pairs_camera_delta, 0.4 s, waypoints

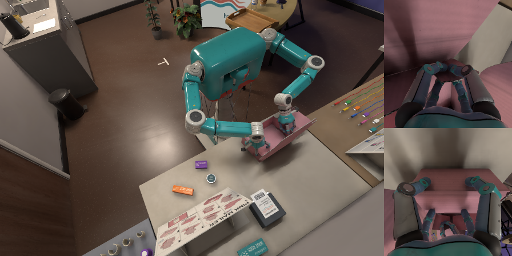R 373 103 1040, 34 42 84, 20 -91 37, 85, tips 0 -49 123, 49 0 123, 0 49 123, -49 0 123. L 581 21 1103, 36 83 42, 87 -14 -47, 4, tips 0 9 124, 11 0 123, 0 -9 124, -11 0 123. Base. Camera 1035, -11 -56 -82

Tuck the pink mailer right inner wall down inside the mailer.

R: position x=+0 y=+1 z=+0 rotation rx=+0.4 ry=+0.4 rz=-0.2 grip=-1 thumb thumb_x=+0 thumb_y=+0 thumb_z=+0 middle middle_x=+0 middle_y=+0 middle_z=+0 ring ring_x=+0 ring_y=+0 ring_z=+0 | L: position x=-1 y=+1 z=+9 rotation rx=+0.2 ry=+0.0 rz=+0.0 grip=-4 thumb thumb_x=+0 thumb_y=-11 thumb_z=-7 index index_x=-18 index_y=+0 index_z=-10 middle middle_x=+0 middle_y=+15 middle_z=-11 ring ring_x=+18 ring_y=+0 ring_z=-10 | base forward=+1 left=+0 turn_left=+0.0
